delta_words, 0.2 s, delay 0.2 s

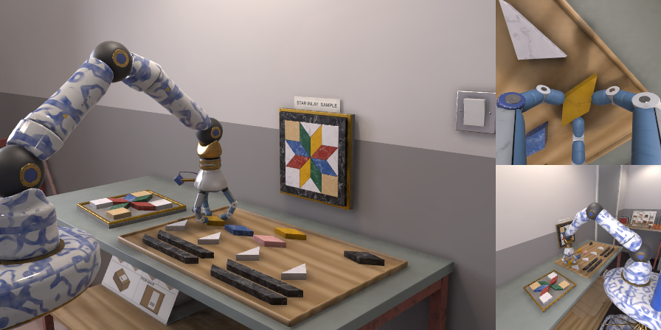R -111 476 1438, 0 100 0, 59 0 81, 42, tips 0 -29 133, 25 15 133, -25 14 133. Base. Camera 491, -1 22 98, 100 2 0

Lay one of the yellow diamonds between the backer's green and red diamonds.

R right 0 close 17t500500499i495497497m505496497 B500500500
